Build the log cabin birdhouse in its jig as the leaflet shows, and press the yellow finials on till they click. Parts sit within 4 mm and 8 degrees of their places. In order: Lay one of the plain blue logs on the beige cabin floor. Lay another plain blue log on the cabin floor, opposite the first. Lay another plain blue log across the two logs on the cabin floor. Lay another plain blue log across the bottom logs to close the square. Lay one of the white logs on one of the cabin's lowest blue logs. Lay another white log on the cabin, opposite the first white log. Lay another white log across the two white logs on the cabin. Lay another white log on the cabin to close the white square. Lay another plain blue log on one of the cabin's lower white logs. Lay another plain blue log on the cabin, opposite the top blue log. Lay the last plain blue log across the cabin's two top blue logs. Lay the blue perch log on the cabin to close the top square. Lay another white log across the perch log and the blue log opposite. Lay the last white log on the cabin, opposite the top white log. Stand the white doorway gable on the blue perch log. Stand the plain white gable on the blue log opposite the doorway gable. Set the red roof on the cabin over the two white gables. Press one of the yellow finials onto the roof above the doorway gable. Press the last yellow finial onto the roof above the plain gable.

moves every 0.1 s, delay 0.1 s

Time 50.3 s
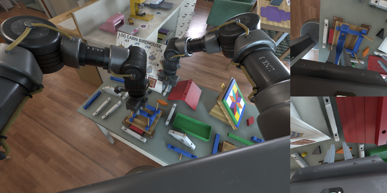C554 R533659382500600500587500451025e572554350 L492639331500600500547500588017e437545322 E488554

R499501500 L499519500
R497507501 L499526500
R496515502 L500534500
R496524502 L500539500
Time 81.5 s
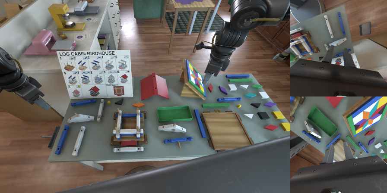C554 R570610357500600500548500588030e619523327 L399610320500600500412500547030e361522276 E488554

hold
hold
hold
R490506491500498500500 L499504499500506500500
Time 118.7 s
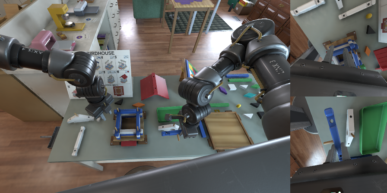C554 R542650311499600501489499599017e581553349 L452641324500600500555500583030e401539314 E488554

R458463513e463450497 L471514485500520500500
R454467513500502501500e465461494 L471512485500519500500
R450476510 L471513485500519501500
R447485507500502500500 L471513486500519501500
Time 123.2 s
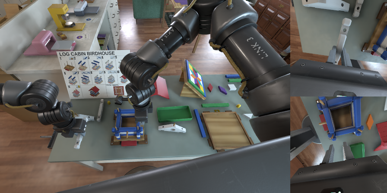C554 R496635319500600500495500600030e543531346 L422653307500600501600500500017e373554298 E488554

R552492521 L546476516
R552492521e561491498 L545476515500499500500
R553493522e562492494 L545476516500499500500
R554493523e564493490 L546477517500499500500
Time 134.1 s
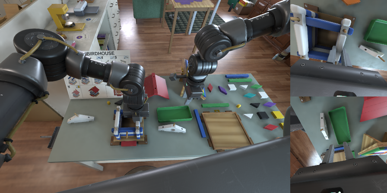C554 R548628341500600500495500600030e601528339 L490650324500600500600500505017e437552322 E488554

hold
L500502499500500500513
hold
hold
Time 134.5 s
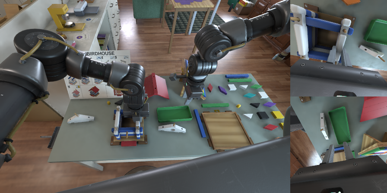C554 R548628341500600500495500600030e601528340 L490650324500600500600500504017e437552322 E488554

hold
L500497500
L499484500
R499501499 L496471501500502500500e494475499
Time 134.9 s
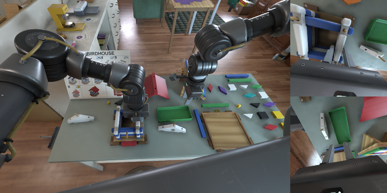C554 R548628341500600500495500600030e601528339 L490650324500600500600500504030e437552322 E488554

R496507493500502500500 L485468503501508500500e484470498
R491515486500503500500 L472476504500514500500e473475497
R486523479500505500500 L462488505500518500500
R483528475500506500500 L459496506500519500500
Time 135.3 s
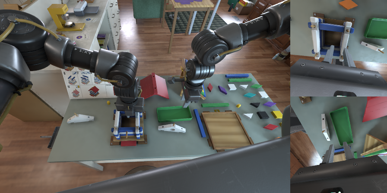C554 R546632338500600500498500600030e598530341 L483639325500600500600500491030e430542322 E488554

R482531473500506500500 L458500507500520500500
R484530474500505500500 L460500507500520500500
R487525477500505501500 L460500506500520500500
R490519482500504501500 L460500506500520500500
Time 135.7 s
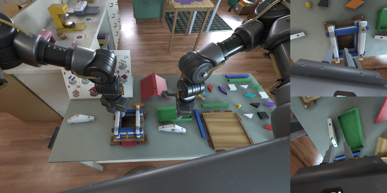C554 R541642328500600500505500600030e588540346 L469639327500600500595500468030e416539319 E488554

R494510490 L460501506500520501500
R498504496500501500500 L459502507500520501500e469492488
L459504507500520500500
L460505506500520500500
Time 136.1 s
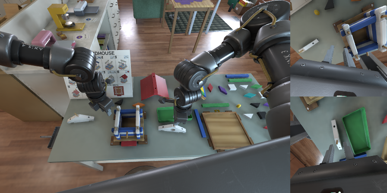C554 R538647324500600500509500600030e583545348 L450639330500600500580500440030e403537315 E488554

L460506506500520500500
L459507506500520500500
L459508507500520500500
L460508507500520500500
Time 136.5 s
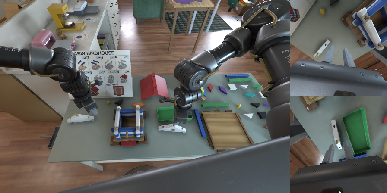C554 R538647324500600500509500600030e583545348 L434641332500600500560500420030e391537309 E488554

L460508507500520501500e475507486
L460508506500520501500e475509485
L459508506500520500500e475511484
L460508506501519500500e476511483
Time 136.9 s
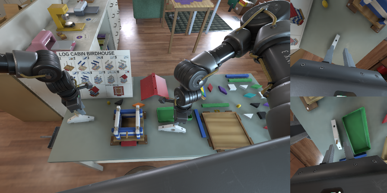C554 R538647324500600500509500600030e583545348 L418645335500600500536500407030e381539303 E488554

L465506505501517500500e480509485
R500500500 L472506504500514500500
L485502503500508500500
L495501501
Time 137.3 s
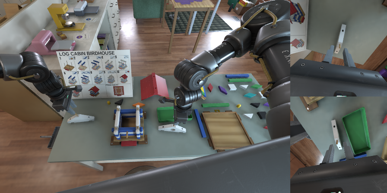C554 R538647324500600500509500600030e584545348 L405647337501600500515500401030e373543298 E488554

hold
hold
hold
hold
R500507497
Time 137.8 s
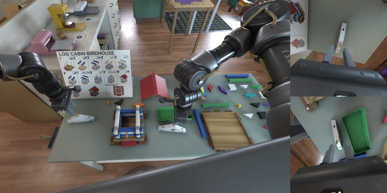C554 R538647324500600500509500600030e583545348 L404647337500600500514500401030e373543297 E488554

R500516494
R500524494e493520503
R500527497e496523501
R500529499e502530499
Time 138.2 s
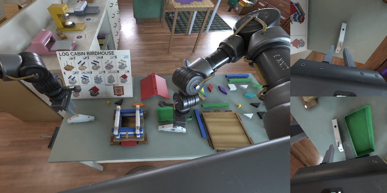C554 R538654322500600500509500600030e582551349 L404647337500600500514500401030e373543297 E488554

R500529499e508536497
R500525500e507531496 L500499500
R501521500
R500511500
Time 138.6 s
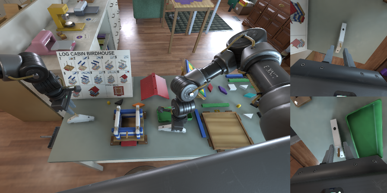C554 R538665322500600500509500600030e583563348 L404647337500600500514500401030e372543297 E488554

R500504500
hold
hold
hold
R500500500500500500479
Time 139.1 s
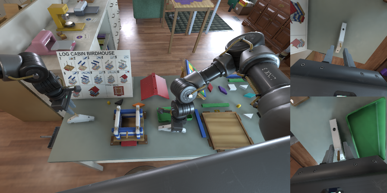C554 R538667322500600500509500600030e584566348 L404648337500600500514500401030e373543297 E488554

hold
hold
hold
hold
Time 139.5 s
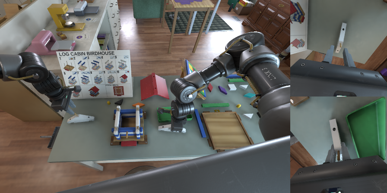C554 R538667322500600500509500600017e584566348 L404648337500600500514500401030e373543297 E488554

hold
R500491500
R499475500
R494459499
R485450497500499500500
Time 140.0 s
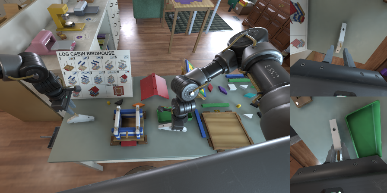C554 R538663322499600500509500600017e584563348 L404648337500600500514500401030e373543297 E488554

R475448496500498499500e468452506
R468449495500498499500e461450504
R464452495500498499500e459452500
R462452494500497500500e463454496
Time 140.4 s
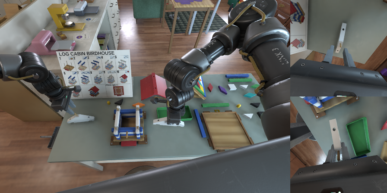C554 R527641320500600500507500600017e574544350 L404647337500600500514500401030e373543297 E488554

R458458493499497500500e460461493
R453468492499497500500e456471492
R446481492500496500500e449483492
R442492492500496500500e446494491
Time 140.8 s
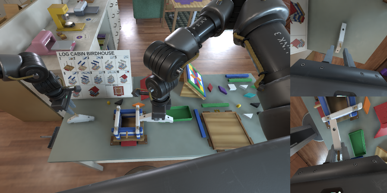C554 R510625317500600500503500600017e557529348 L404647337500600500514500401030e372543297 E488554

R440500491500496500500e443502489
R442505491500496501500e447506488
R450512492500496501500
R462520494
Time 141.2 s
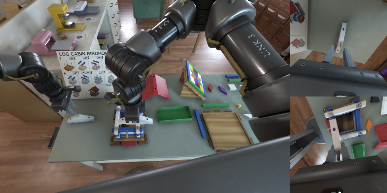C554 R486626314501600500497500600017e535528343 L404648337500600500514500401030e373543297 E488554

R478521497
R491513499
R499503501501499501500
hold
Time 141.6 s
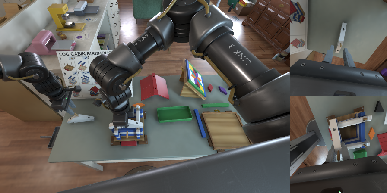C554 R478632312500600500496500600017e524534340 L404648337500600500514500401030e373543297 E488554

hold
L501507496
R500501500 L502516493500501500500
R500505500 L502524494
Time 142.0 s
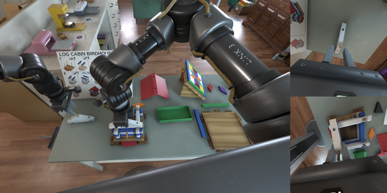C554 R478632312500600500495500600017e524534340 L405649336500600500514500401030e373544297 E488554

R501509500 L501527498e500522502
R501512500 L500529499e501528501
R500513501 L500529499e501528502
R500515500 L500525500
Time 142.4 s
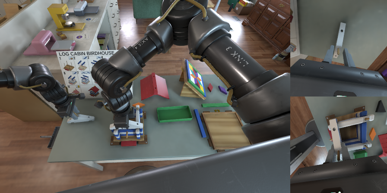C554 R478635312500600500495500600017e524536341 L405660335500600500513500401030e373552298 E488554

R500515500 L500520500
R500510500 L500511500
hold
L501500501
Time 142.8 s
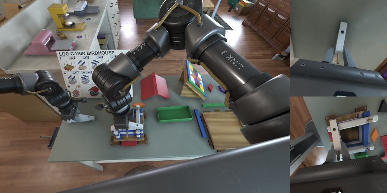C554 R478639313500600500495500600017e523540341 L405667335500600500513500401030e374558299 E488554

hold
hold
L501500501
hold
L501500501
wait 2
R502503501
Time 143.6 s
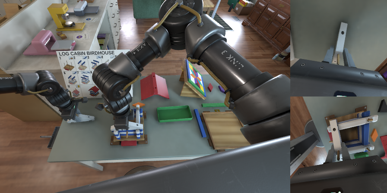C554 R478639313500600500495500600017e523540341 L405667335500600500513500401030e374558299 E488554

R502501501
R501501501
R500501501
R501501500
R501501499
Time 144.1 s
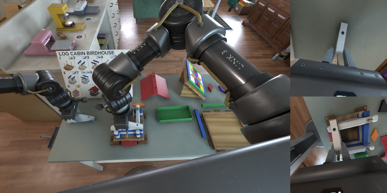C554 R478639313500600500495500600017e523540341 L405667335500600500513500401030e374558299 E488554

R502501499
R503501499
R504501500
hold
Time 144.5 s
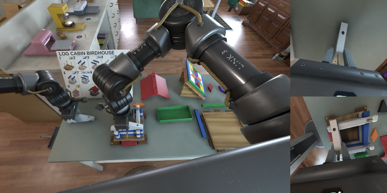C554 R478639312500600501495499600017e523540341 L405667335500600500513500401030e374558299 E488554

R502501502
hold
R500501502
R499502501
